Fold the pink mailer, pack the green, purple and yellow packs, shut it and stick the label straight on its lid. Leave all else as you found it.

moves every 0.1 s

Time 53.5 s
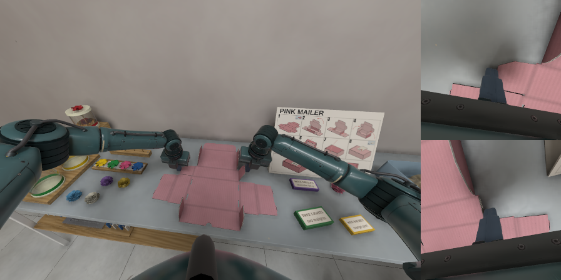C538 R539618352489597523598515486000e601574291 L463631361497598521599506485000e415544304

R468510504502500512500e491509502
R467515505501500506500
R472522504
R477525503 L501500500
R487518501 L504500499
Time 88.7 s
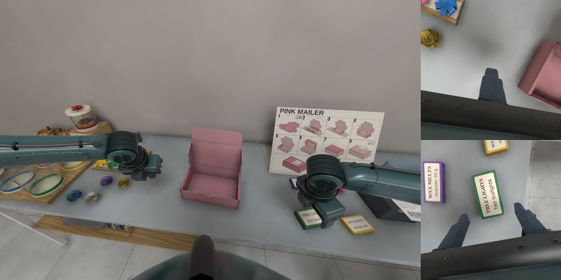C538 R582611303534594505515500401080e629548266 L448606332499594534600500504000e384534281

R500500500
L500500500
hold
hold
R508509502500500500497
R515518504
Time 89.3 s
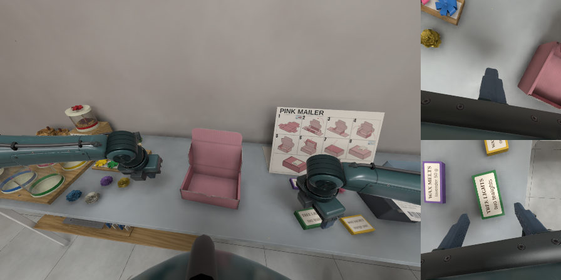C538 R583612304534594505515500401078e629549266 L447606332499594534600500504000e384534281

R519523505
R518523504500500500497
R512522503
R504520501
R499519500
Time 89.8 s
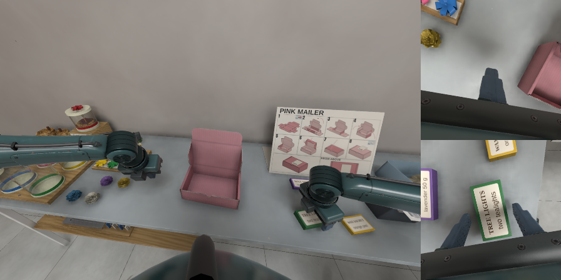C538 R590624305534594505515500401074e630550263 L447606332499594534600500504000e383534281

R499517500500500500497
R500511500500500500496
R500504500501500500497
hold
R500500499500500500497
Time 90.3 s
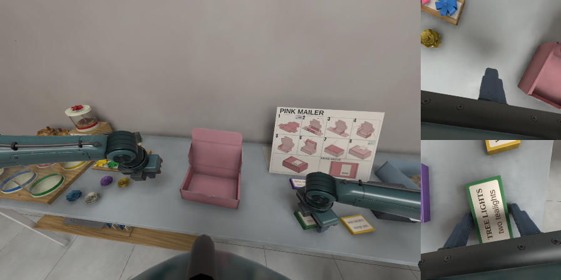C538 R590629305534594506515501401068e629552263 L447606332499594534600500504000e383534281

R500500500e501496501
R500500500500500500497
hold
R500500500500500500497
hold
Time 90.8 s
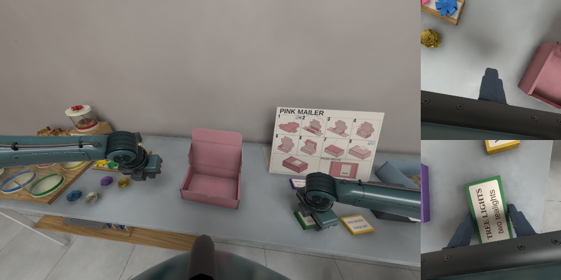C538 R590629305534594506515500401059e629551264 L447606332499594534600500504000e383534281

R500500500500500500497
hold
R500500500500500500497
hold
R500499500
R500491500
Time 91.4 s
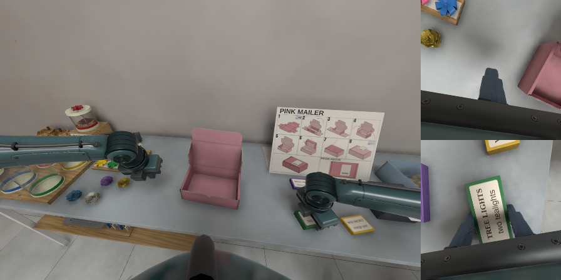C538 R590629305534594506515500401055e629551264 L447606332499594534600500504000e383534281

R499481500
R495467500
R488458501500498500500
R470467511500490500500
R452481520499482500500
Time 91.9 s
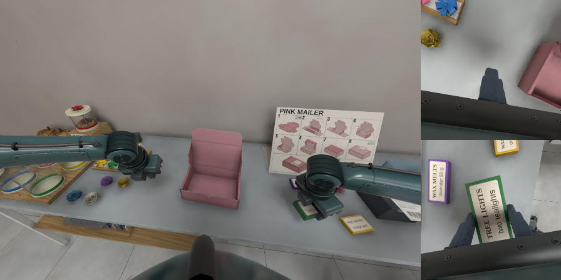C538 R581613308533594509524501403055e629549266 L447606332499594534600500504000e383534281

R441489521499477500500e470506554
R437490516500476500500
R437490508500476500500
R437491503500476500500
R439491498500476500500e457502540
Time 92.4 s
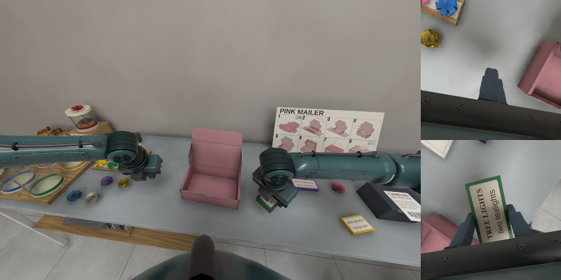C538 R549608313527594521563500422055e610552292 L447606332499594534600500504000e383534281

R441492494500476501500e456493536
R444492493500476500500e457488532
R446493494500476500500e455490527
R447494499500476500500e456493522
R449496508500476501500e462494516
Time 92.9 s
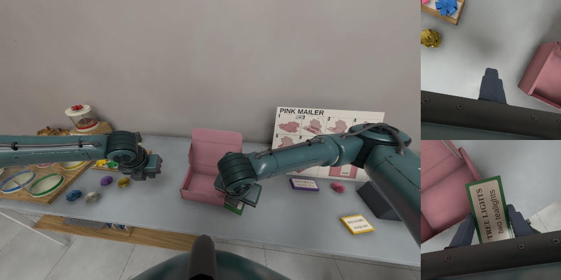C538 R523604311517594530588500452055e586548308 L447606332499594534600500504000e383534281

R459499527500476501500
R472502540500478500500
R487503531500486500500
R496501513
hold
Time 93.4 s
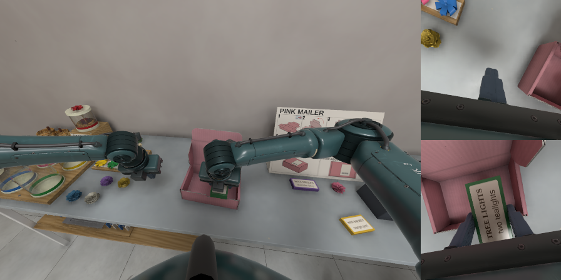C538 R509604323507594534598500480055e580547310 L447606332499594534600500504000e383534281

hold
hold
hold
R503506514
R505513528
R506523528
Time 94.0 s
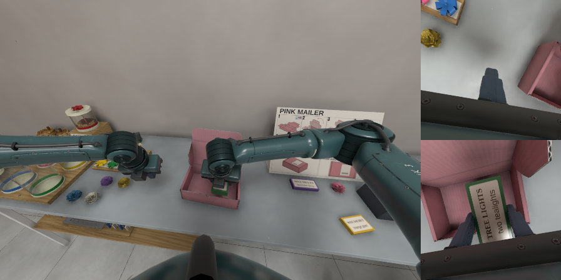C538 R511607329507594534598500480055e581548310 L447606332499594534600500504000e383534281

R504531518
R502536509500500500500e499517498
R500537503e495515499
R499528501e496512499
R499518500
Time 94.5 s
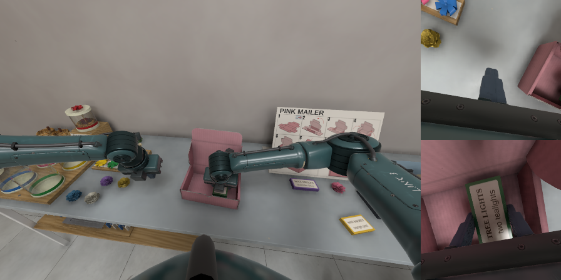C538 R512624334507594534598500480055e580555309 L447606332499594534600500504000e383534281

R500512499
R501510500500500500511
R500507500
R500503500
hold
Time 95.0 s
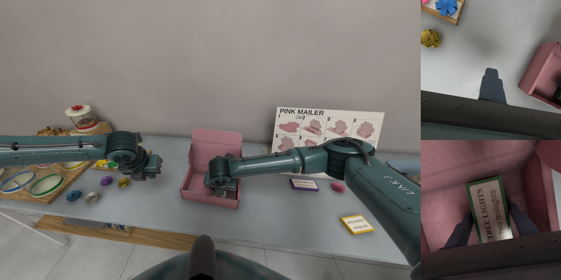C538 R512628334507594534598500480066e579558309 L447606332499594534600500504000e383534281

R500497500
R500485500
R500471499
R498462490
R496461480e502481503
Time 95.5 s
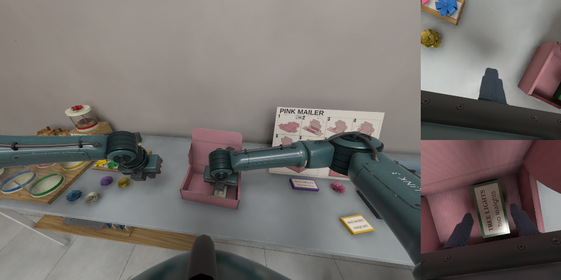C538 R511618333507594534598500480066e581554309 L447606332499594534600500504000e383534281

R498464471e499480503
R504469467500502500506
R525481473500512500500
R546492484500523500500
R558498489499529500500
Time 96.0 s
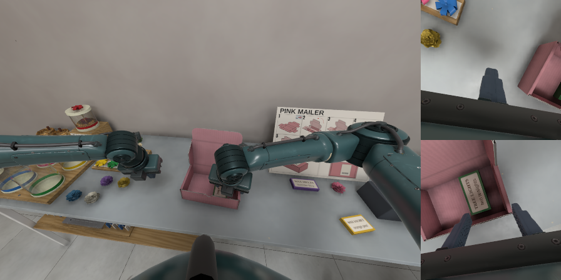C538 R520605320512594533593501464072e588548307 L447606332499594534600500504000e384534281

R559498491499530500500e543498478
R559497496500529500500e542496474
R559497502500529499500e541494472
R558499510500529499500
R557502518500530499500
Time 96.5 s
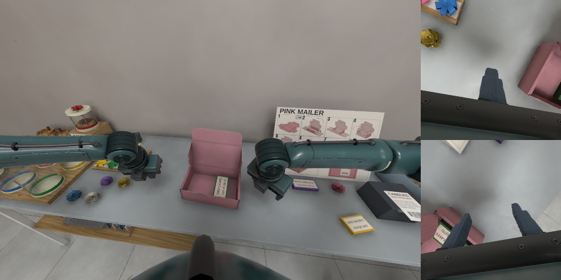C538 R551604319526594521562500422072e609546294 L447606332499594534600500504000e383534281

R554506523500529500500
R552510526500529500500
R551511528500528499500
R551511528500529499500e507501491
R552511528501529500500e505498494
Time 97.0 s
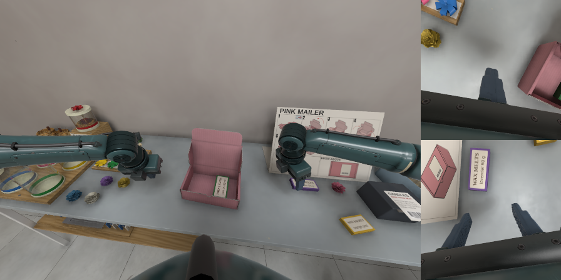C538 R579609332534594504514500401072e618547284 L447606332499594534600500504000e383534281

R548511526501527500500
R531507517501517500500
hold
hold
hold
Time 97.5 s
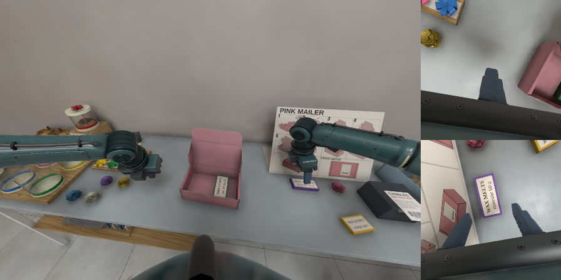C538 R592611339534594496488500401072e619547284 L447605332499594534600500504000e383534281

hold
hold
hold
R499499500
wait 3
R508511501500500500497
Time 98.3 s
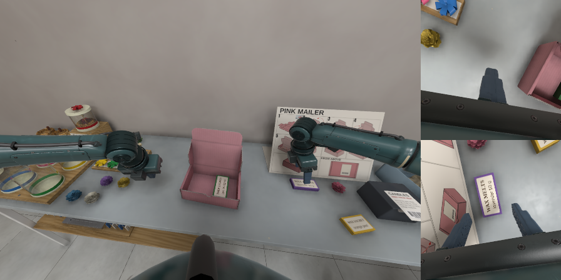C538 R592611339534594497488501401072e619547284 L447606332499594534600500504000e383534281

R515521501
R520527500499500500497
R518526500
R512522500
R504518500
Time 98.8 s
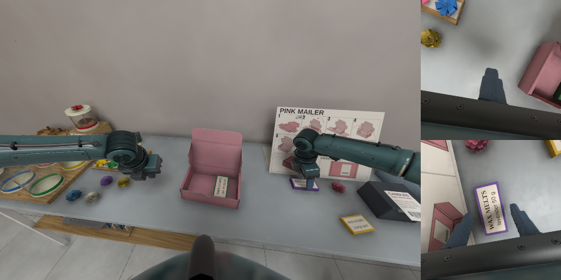C538 R600623340534594496488500401066e619551282 L447605332499594534600500504000e383534281

R500516500
R499515500501500500497
R500509500
R500503500500500500497
hold
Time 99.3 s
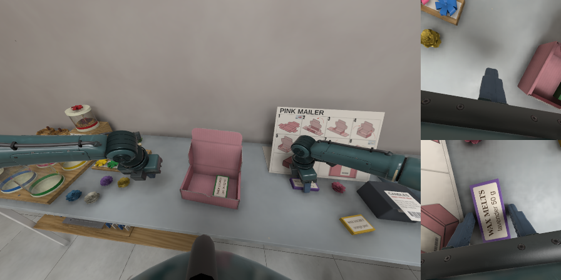C538 R600628340534594496488500401060e619553282 L447605332499594534600500504000e383534281

R500500500500500500497
hold
R500500500500500500497
hold
R500500500500500500497
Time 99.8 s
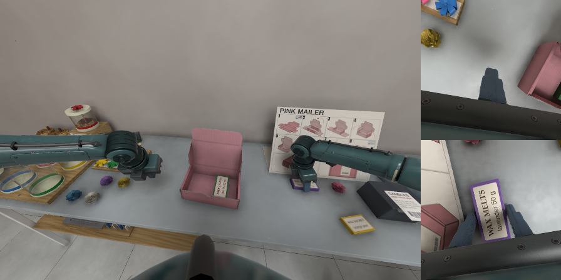C538 R600628340534594496488500401054e619553282 L447605332499594534600500504000e383534281

hold
R500500500500500500497
hold
R500500500500500500497
hold
R500498500
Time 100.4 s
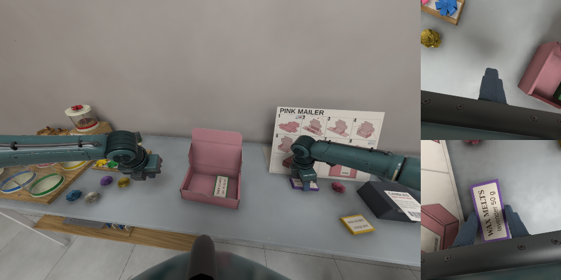C538 R600628340534594496488500401047e619553282 L447605332499594534600500504000e383534281

R500491500
R499481500
R495467501e503486499
R488458499500499500500
R473465487500491500500
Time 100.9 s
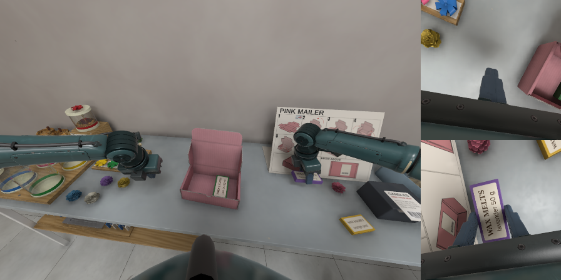C538 R596614339534594497490501400047e620549282 L447606332499594534600500504000e383534281

R459479474500482500500 L500500500
R451487468500478500500
R447489469499478500500
R445490471499477500500e488497516
R444492474500477500500
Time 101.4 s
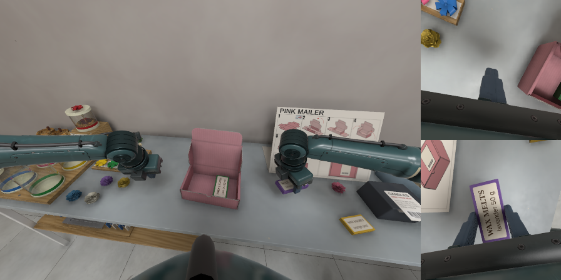C538 R570607324533594511529500404047e619547283 L447606332499594534600500504000e383534281

R442492477500477500500
R441493479499478500500
R441494480499478500500
R441494482500477500500e459502533
R440494487500477501500e452489533
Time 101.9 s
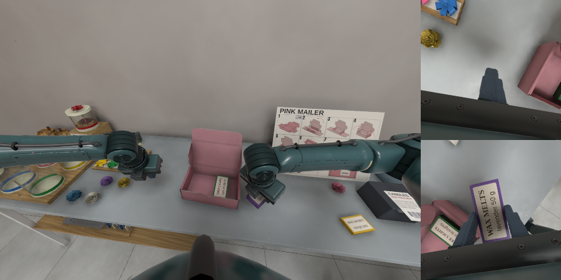C538 R539604313526594523565500424047e602549300 L447606332499594534600500504000e383534281

R439495494500478500500e448485531
R439498503499478500500e447490526
R440500512499478500500e449497519
R443501520500478500500e455499513
R444500526500477501500e460497509
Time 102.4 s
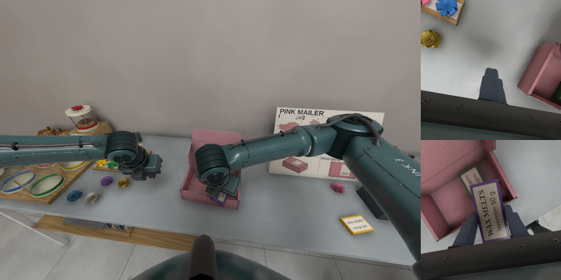C538 R508604318516594531590500456047e575545312 L447606332499594534600500504000e384534281

R445503528500477501500e462500506
R450503528500479501500e466500504
R467501518500486501500
R489501507
R500499502
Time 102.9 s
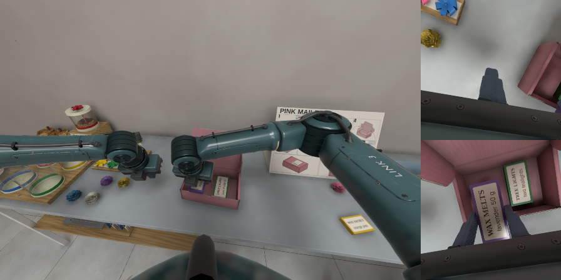C538 R491604327507594533598500480047e561544314 L447606332499594534600500504000e383534281

hold
hold
hold
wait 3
R504506515
R507513528
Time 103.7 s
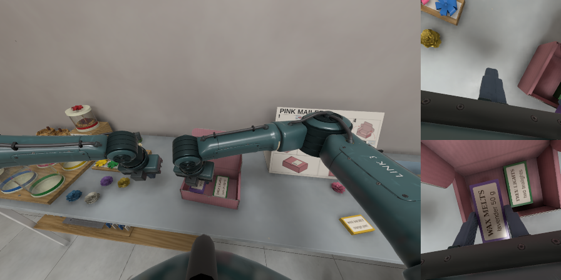C538 R491604328506594533598501480047e562545314 L447606332499594534600500504000e383534281

R507524528
R505531518
R503537510e499517498
R501537505501499500500e496516498
R500528501
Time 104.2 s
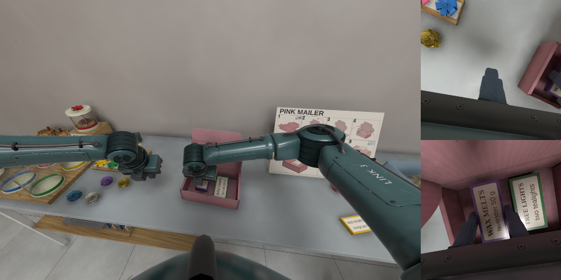C538 R494621339507594534598500480047e562553313 L447606332499594534600500504000e383534281

R500518500
R500511500
R500510500500500500511
R499507500
hold
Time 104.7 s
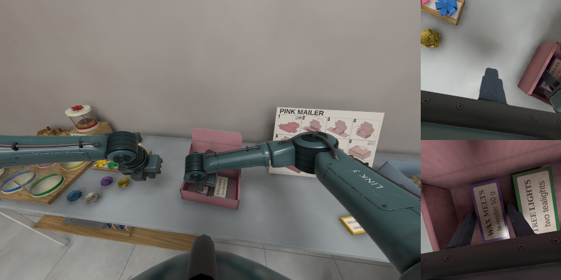C538 R494628339507594534598500480058e561556312 L447606332499594534600500504000e383534281

hold
R500497500
R500485500
R500471498
R498462489
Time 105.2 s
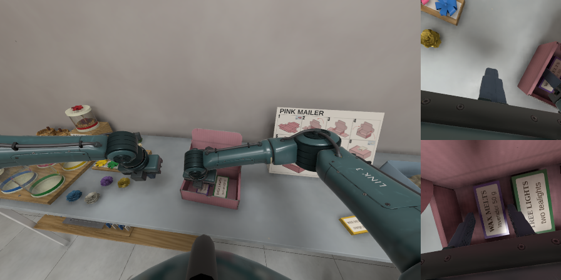C538 R494622338506594534598501480058e562554313 L447606332499594534600500504000e384534281

R496461478e500478503
R491464471
R491470468500502500516
R515483473499507500500
R543494480498513501500
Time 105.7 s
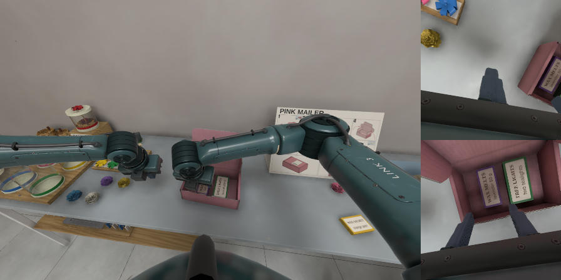C538 R493606325507594533597501476067e563546314 L448606332499594534600500504000e384534281

R559501484498517502500e550501492
R560503484498517502500e554500488
R560503485498517502500e555501483
R560503487498517501500e554501479
R560503489498517501500e555501473
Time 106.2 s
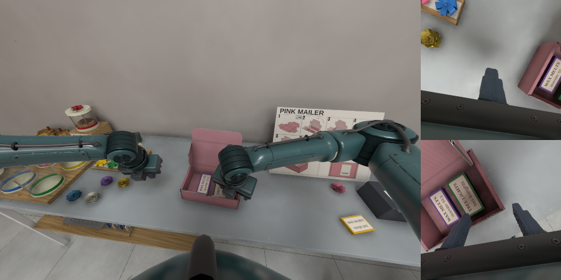C538 R524606317513595527586503449074e590546306 L447606332499594534600500504000e383534281

R560504492498517501500e554498468
R559505497497518502500
R559505501497517502500
R561504502498517501500
R564504499498517501500
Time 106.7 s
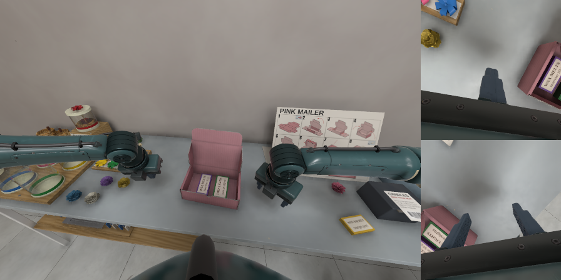C538 R555608315517597519566503425074e617546286 L447606332499594534600500504000e383534281

R566504493498517501500
R567503488498517502500
R565503482498517502500
R563503477498517501500
R560504475498517501500
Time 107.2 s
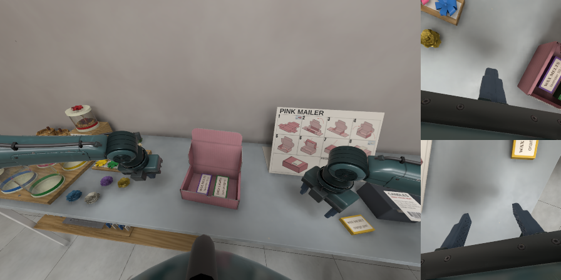C538 R589610308518598510540502408074e633543253 L447606332499594534600500504000e383534281

R558503476498517501500
R558503479498517502500
R554503483499516502500e500497459
R535502490499510501500
R512501496
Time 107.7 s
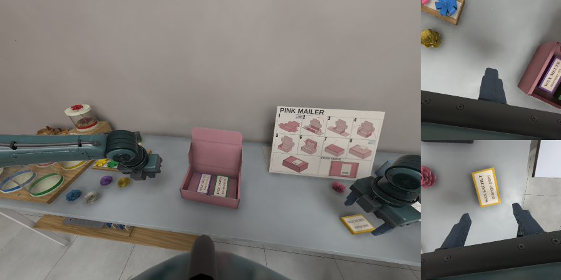C538 R616611298517599503514501401074e635539230 L447605332499594534600500504000e383533281

hold
R499500500500500499500
hold
hold
hold
hold
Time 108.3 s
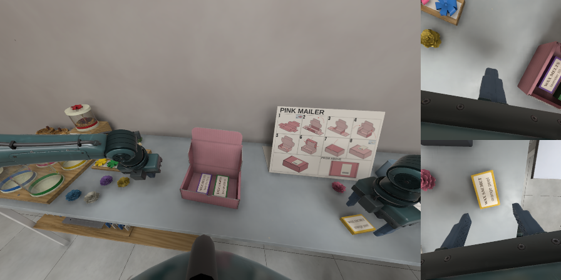C538 R616611298517598503514500401074e635539230 L447605332499594534600500504000e383533281

R508512503500500500497
R516523505500500500496
R520528506
R518527506500500500497
R512522503
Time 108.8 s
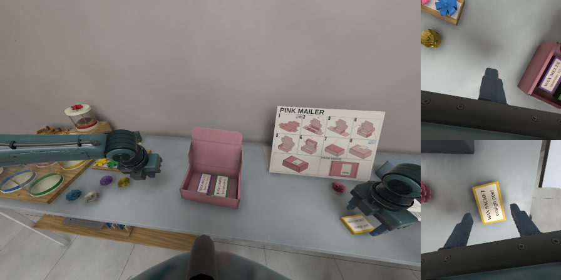C538 R623621300517598502513500401067e635540233 L447605332499594534600500504000e383533281

R505517501
R500514500
R499513500500500500497
R500508500500500500496
R500502500500500500497
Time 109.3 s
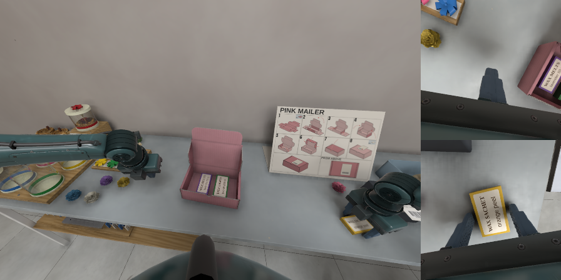C538 R624628300517598502513500401063e635541236 L447605332499594534600500504000e383533281

R500500500
R500500500501500500497
R500500500
R500500500500500500497
hold
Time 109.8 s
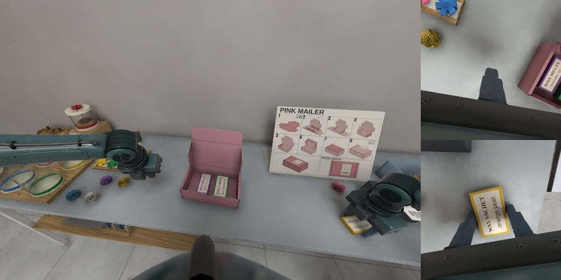C538 R624628301517598503513500401055e635540236 L447605332499594534600500504000e383533281

R500500500500500500497
hold
R500499500500500500497
hold
R500500500500500500497
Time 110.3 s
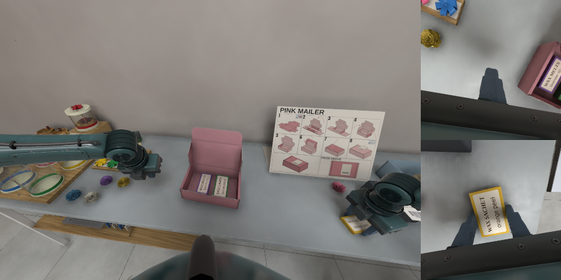C538 R624628301517598503514500401049e635540236 L447605332499594534600500504000e383533281

hold
R500499500
R500491500
R499481500
R495467500
R487458500500499500500
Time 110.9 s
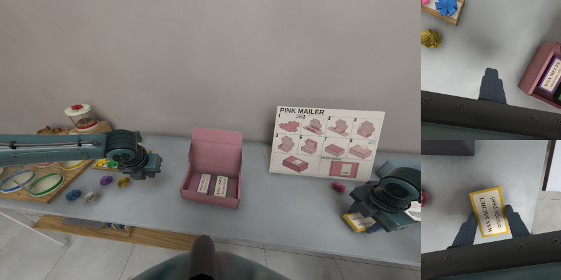C538 R623621301517598503514500401049e635539233 L447605332499594534600500504000e383533281

R469467503500492500500
R451483507500485500500
R441492511500482500500
R439493513500481500500
R440493515499481500500e496505549
